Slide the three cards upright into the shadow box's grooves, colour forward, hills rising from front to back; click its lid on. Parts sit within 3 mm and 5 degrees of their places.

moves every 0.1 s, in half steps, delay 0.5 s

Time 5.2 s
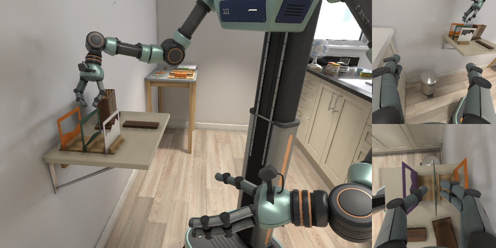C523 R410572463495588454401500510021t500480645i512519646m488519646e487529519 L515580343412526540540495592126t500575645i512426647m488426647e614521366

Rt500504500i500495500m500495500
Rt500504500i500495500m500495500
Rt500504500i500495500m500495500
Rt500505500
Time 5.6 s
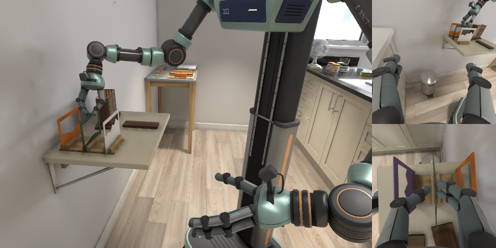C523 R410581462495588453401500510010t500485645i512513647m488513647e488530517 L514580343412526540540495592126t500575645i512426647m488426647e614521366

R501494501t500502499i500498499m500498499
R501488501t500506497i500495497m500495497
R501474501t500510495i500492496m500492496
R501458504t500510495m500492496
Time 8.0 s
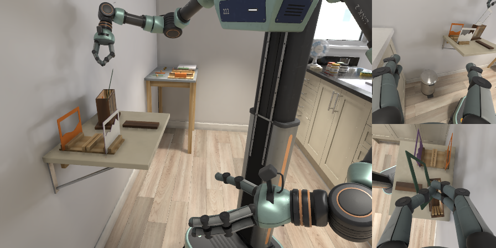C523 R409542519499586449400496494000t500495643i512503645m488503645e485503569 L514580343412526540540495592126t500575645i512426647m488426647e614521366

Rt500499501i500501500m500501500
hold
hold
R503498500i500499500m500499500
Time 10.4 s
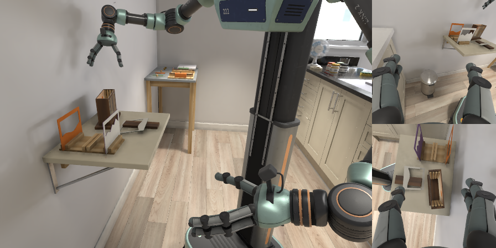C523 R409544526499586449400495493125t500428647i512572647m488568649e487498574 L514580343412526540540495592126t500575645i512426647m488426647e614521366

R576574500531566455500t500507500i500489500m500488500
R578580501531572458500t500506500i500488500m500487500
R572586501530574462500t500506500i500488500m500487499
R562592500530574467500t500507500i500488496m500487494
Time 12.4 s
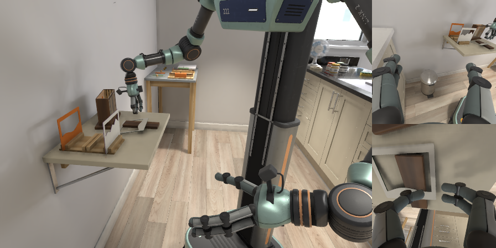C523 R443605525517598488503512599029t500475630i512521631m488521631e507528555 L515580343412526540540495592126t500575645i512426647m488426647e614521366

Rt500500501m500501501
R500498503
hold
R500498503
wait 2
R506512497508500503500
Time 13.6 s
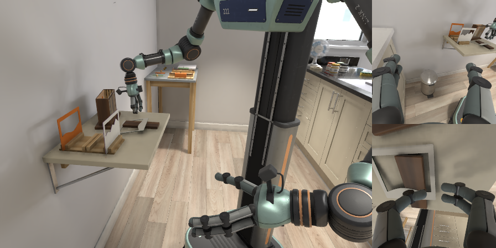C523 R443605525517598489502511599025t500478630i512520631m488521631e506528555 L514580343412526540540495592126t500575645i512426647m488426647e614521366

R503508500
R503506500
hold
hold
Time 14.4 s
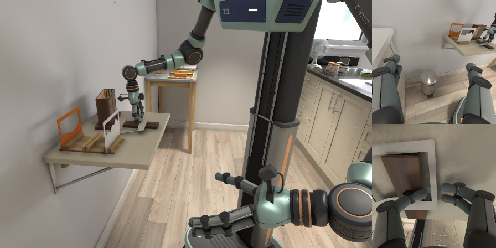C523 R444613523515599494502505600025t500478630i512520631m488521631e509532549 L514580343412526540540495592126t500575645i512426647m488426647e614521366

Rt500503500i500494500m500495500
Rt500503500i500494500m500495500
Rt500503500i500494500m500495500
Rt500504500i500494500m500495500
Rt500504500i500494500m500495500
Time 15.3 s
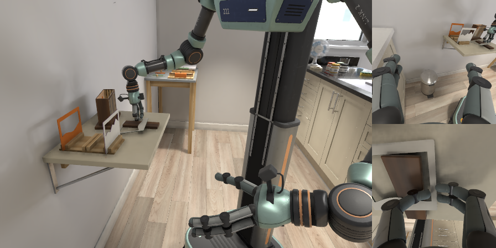C523 R444613523515599494502505600008t500486630i512510631m488512631e509532549 L514580343412526540540495592126t500575645i512426647m488426647e614521366

hold
Rt500505497i500495497m500499499
Rt500505498
hold
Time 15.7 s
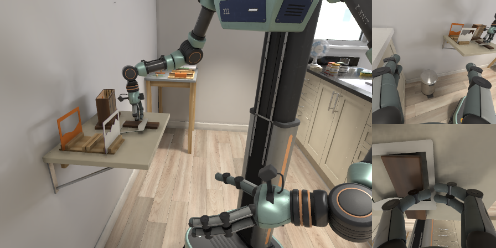C523 R444613523515599494502505600004t500486630i512508632m488506631e509532549 L514580343412526540540495592126t500575645i512426647m488426647e614521366

Ri500494497
hold
hold
hold
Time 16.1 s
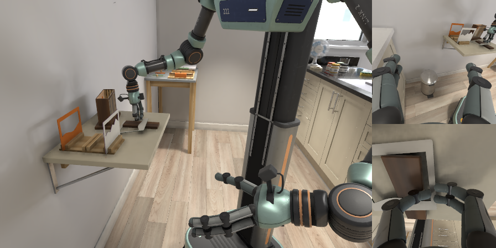C523 R444613523515599494502505600003t500487630i512508632m488506629e509532549 L514580343412526540540495592126t500575645i512426647m488426647e614521366

R499496501t500506497i500492496m500499500
R496492501t500507495i500491495m500498499
R496488501
R499486501t500508495i500490495m500498499
R501484501
R501482501
R501478501
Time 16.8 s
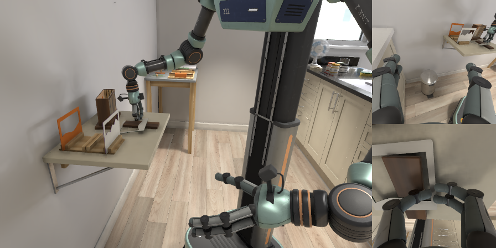C523 R444613523515599494502505600002t500487630i512509632m488505629e508532549 L515580343412526540540495592126t500575645i512426647m488426647e614521366

R501478501
R501478501t500506497i500488493
R501478501
R501482501
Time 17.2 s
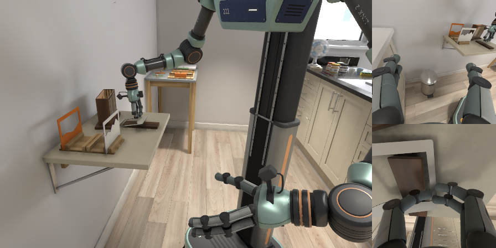C523 R443610523514599495502505600001t500488630i512510633m488503628e508532550 L514580343412526540540495592126t500575645i512426647m488426647e614521366

R501486501
hold
hold
R501498501
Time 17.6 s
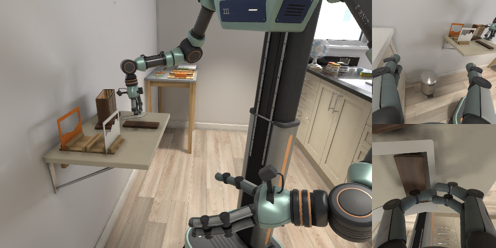C523 R443605523514599495502505600000t500489630i512510634m488503628e508531552 L515580343412526540540495592126t500575645i512426647m488426647e614521366

hold
hold
hold
R500494500500490500500
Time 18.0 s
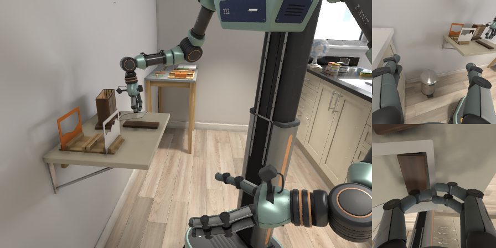C523 R443603523514599494502505600001t500488630i512509634m488503628e508530553 L514580343412526540540495592126t500575645i512426647m488426647e614521366

R499488499499480501500
R494480494496468504500
R493474493494456506500i500488492
R490470493494450506500
R489470494494450503500
R486470492494450503500
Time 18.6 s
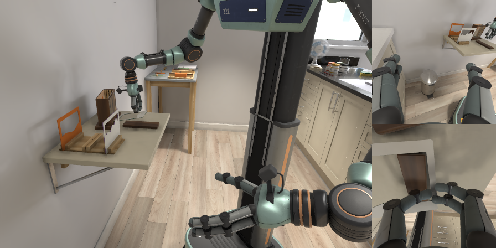C523 R443603523515599495499505600001t500488630i512509634m488503628e508530553 L514580343412526540540495592126t500575645i512426647m488426647e614521366

R486470492494452503500
R483470492494452503500
R483468492494450503500
R483468492494450503500
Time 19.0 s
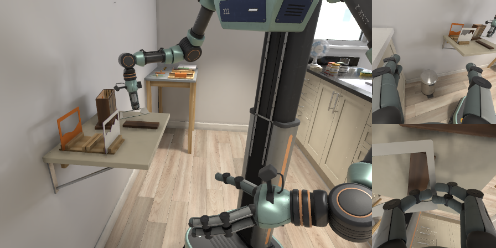C523 R441598522513599496470508595001t500488630i512509633m488503628e507529554 L514580343412526540540495592126t500575645i512426647m488426647e614521366

R482468493493450501500
R480468492493450501500
R480468492494450503500
R480470492494452503500
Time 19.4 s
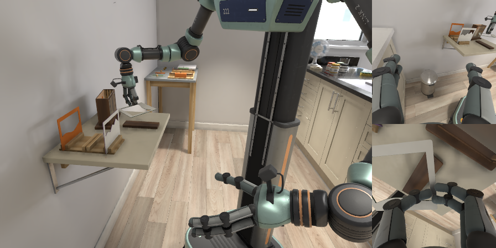C523 R438592520512599496438511578001t500488631i512509633m488503628e504529553 L514580343412526540540495592126t500575645i512426647m488426647e614521366

R479472490494450503500
R479472490494450503500
R477474492494452503500
R477474492493452504500
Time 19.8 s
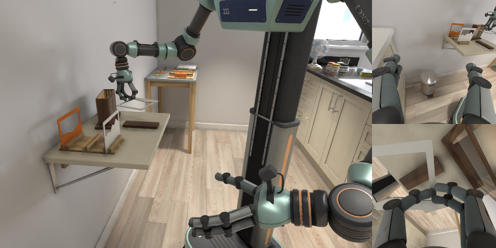C523 R434585518512599496414512549001t500488631i512509633m488503628e500528551 L514580343412526540540495592126t500575645i512426647m488426647e614521366

R477476492494450506500
R477478492494450506500
R477480492494452506500
R476482490494452506500
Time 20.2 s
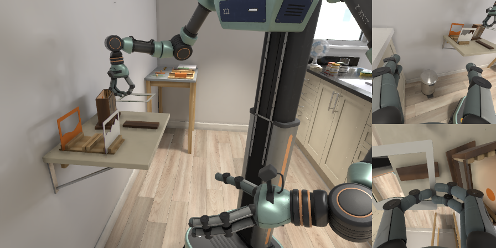C523 R429579516511599496402512514001t500488631i512509633m488503628e495527548 L514580343412526540540495592126t500575645i512426647m488426647e614521366

R475484489494450508500
R473488490494450508500
R472490492494450508500
R472492492494452508500
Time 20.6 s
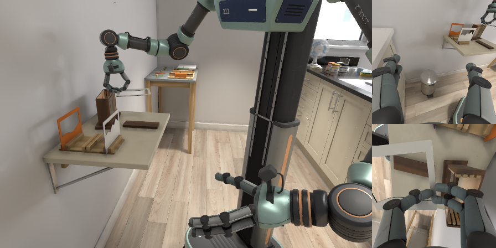C523 R423574513509599496403508478001t500488631i512509633m488503628e491526545 L514580343412526540540495592126t500575645i512426647m488426647e614521366

R470494490496452510500
R469498489496452510500
R469500489496452510500
R469504489497454511500
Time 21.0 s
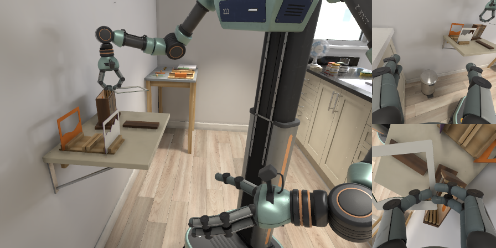C523 R417571511506600494417502444001t500488631i512509633m488503628e488525542 L514580343412526540540495592126t500575645i512426647m488426647e614521366

R469510489499454510500
R477522492499468507500
R489536497499482504500
R497536500
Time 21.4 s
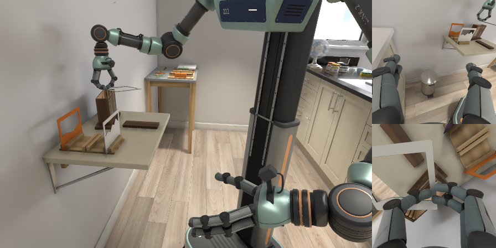C523 R411571509502600492442495419001t500488631i512509633m488503628e484524538 L514580343412526540540495592126t500575645i512426647m488426647e614521366

R501526501
R501512501
hold
hold
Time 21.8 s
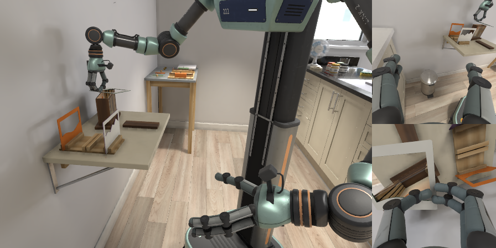C523 R404574506498600490470490405001t500488631i512509633m488503628e481523534 L514580343412526540540495592126t500575645i512426647m488426647e614521366

R503498503497498500500t500503499i500494496
Rt500500499i500499500
R501498504t500498500i500502500m500502500
Rt500497500i500503500m500503500
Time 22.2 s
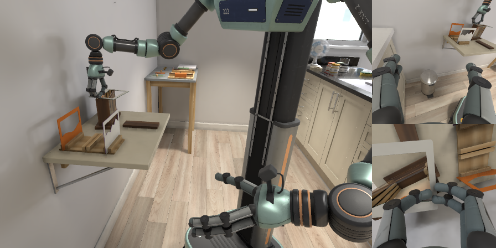C523 R403580506498600490473490404001t500488630i512509633m488503628e481524532 L515580343412526540540495592126t500575645i512426647m488426647e614521366

Rt500495500i500505500m500505500
Rt500490501i500511499m500514502
R501494501t500490500i500512498m500516502
R501488501t500493499i500509498m500514502
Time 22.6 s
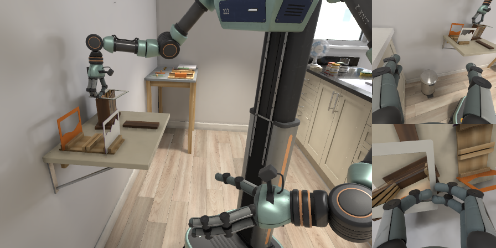C523 R403580506498599489474489404001t500488630i512509633m488503628e482524533 L514580343412526540540495592126t500575645i512426647m488426647e614521366

R501480501t500497499
R501472501i500501499
R503460503
R503452500
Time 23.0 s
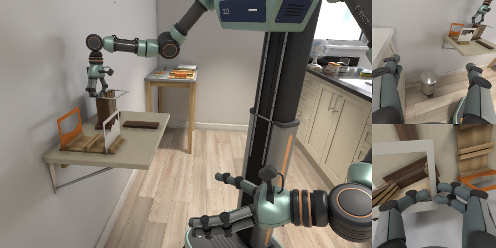C523 R403579506498599489474489404017t500481631i512517633m488512629e482524533 L514580343412526540540495592126t500575645i512426647m488426647e614521366

R503466500
hold
hold
hold
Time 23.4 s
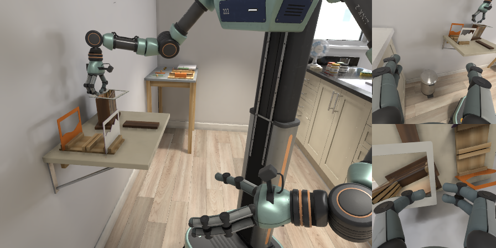C523 R403575506498599489474489404030t500476630i512523631m488522630e481523534 L514580343412526540540495592126t500575645i512426647m488426647e614521366

hold
Rt500499502i500502502m500502502
Rt500491509i500513510m500513511
Rt500469517i500531517m500532517
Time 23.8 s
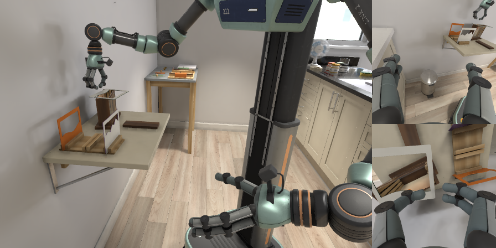C523 R403569506498599489474489404030t500476630i512523631m488522630e480522535 L515580343412526540540495592126t500575645i512426647m488426647e614521366

Rt500459514i500539514m500539514
Rt500462506i500533506m500534506
hold
Rt500489498i500512498m500512498
Rm500506499
hold
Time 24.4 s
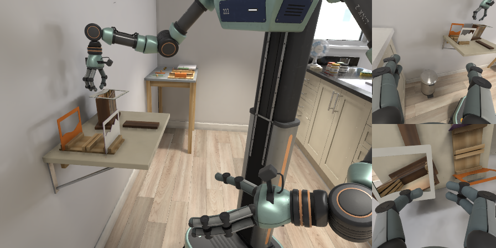C523 R403569506498599489474489404054t500465640i512536642m488536642e480522535 L514580343412526540540495592126t500575645i512426647m488426647e614521366

R508492503501502504500t500511500i500491500m500491500
R523482503504504510500t500513500i500488500m500488500
R544480504506512517500t500512500i500489500m500489500
R565484500504522527500t500508499i500490499m500490499
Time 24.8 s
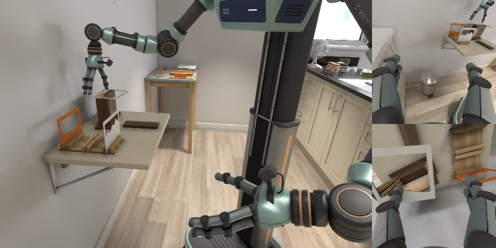C523 R403569506498599489474489404126t500427646i512570648m488571647e480522535 L514580343412526540540495592126t500575645i512426647m488426647e614521366

R578490499503530534500t500506500i500489500m500490500
R578504499493542541500t500505500i500489500m500490500
R574516497482554547500t500506500i500488500m500489500
R561520501470560550500t500507500i500488500m500489500
